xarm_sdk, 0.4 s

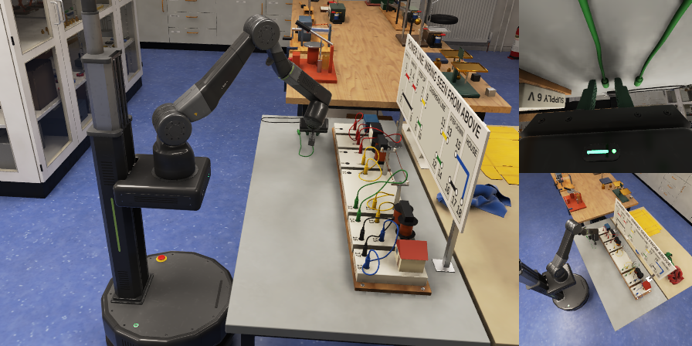R 562 363 15, 1 74 -67, -100 2 0, 30. Base. Camera 452 -1514 854, -5 87 -49, 100 7 2
arm.set_servo_cartesian([562.1, 362.8, 15.5, -180.0, 48.0, -91.0])
arm.set_gripper_position(229)
base.move(0.0, 0.0, 0.0)

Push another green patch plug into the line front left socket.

arm.set_servo_cartesian([561.8, 362.8, 14.5, -179.9, 47.8, -91.1])
arm.set_gripper_position(0)
base.move(0.0, -0.2, 0.0)
